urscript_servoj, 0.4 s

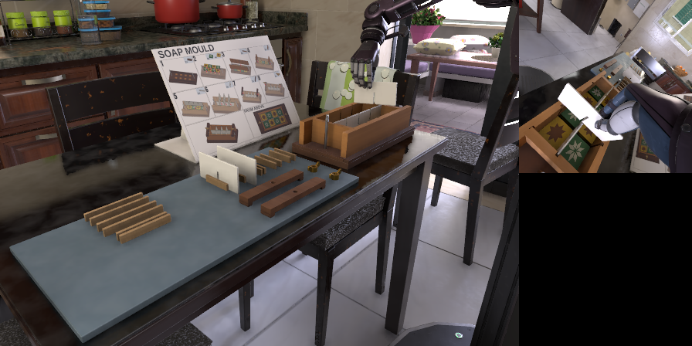R joints 80 131 -109 89 139 -69 -98, 97 -518 916, -5 9 -100, 79 61 2, 1, tips 13 30 105, 18 43 106, 3 44 105, -11 40 102, -23 40 92. Torso joints 673. Base. Camera 719 471 1166, -27 -87 -42, -96 30 -1
servoj([1.4042, 2.2824, -1.9103, 1.5499, 2.4233, -1.2073, -1.7075])
rq_move(253)
set_thumb([0.013, 0.030, 0.105])
set_index([0.018, 0.043, 0.106])
set_middle([0.003, 0.044, 0.105])
set_ring([-0.011, 0.040, 0.102])
set_little([-0.023, 0.040, 0.092])
set_torso([0.673])
set_base([0.000, 0.000, 0.0000])

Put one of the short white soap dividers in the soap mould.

servoj([1.4090, 2.2949, -1.9205, 1.5672, 2.4174, -1.1562, -1.6796])
set_thumb([0.014, 0.040, 0.102])
set_index([0.017, 0.038, 0.104])
set_ring([-0.010, 0.039, 0.101])
set_base([0.000, 0.000, 0.0001])
